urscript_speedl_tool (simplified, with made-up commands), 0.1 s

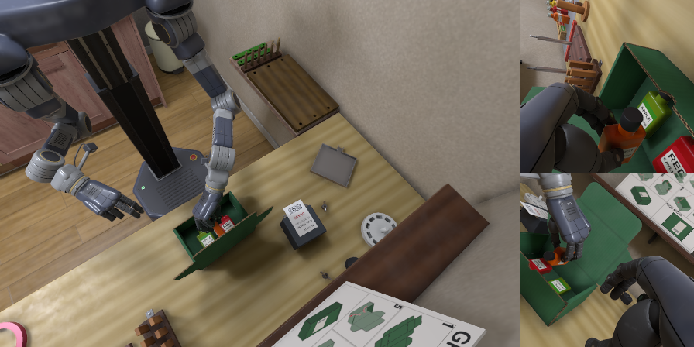R -329 766 226, 42 88 -21, 79 -47 -39, 55, tips 15 11 124, 24 82 126, 6 82 125, -10 41 66, -21 39 59. L -89 839 205, 34 84 -43, 79 0 62, 17, tips 16 -30 124, 24 -62 125, 7 -62 125, -10 -43 56, -22 -42 51. Base. Camera 953, 7 90 42, 100 -7 0

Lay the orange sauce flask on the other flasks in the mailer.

right: speedl(in_tool([0.000, 0.000, 0.000, 0.00, 0.00, 0.00]), a=5)
right: rq_move(108)
right: set_thumb([0.000, 0.000, 0.000])
right: set_index([0.000, 0.000, 0.000])
right: set_middle([0.000, 0.000, 0.000])
right: set_ring([0.000, 0.000, 0.000])
right: set_little([0.000, 0.000, 0.000])
left: speedl(in_tool([0.083, -0.004, 0.122, 0.00, 0.00, 0.00]), a=5)
left: rq_move(249)
left: set_thumb([0.000, 0.000, 0.000])
left: set_index([0.000, 0.000, 0.000])
left: set_middle([0.000, 0.000, 0.000])
left: set_ring([0.000, 0.000, 0.000])
left: set_little([0.000, 0.000, 0.000])
set_base([0.000, 0.000, 0.00])
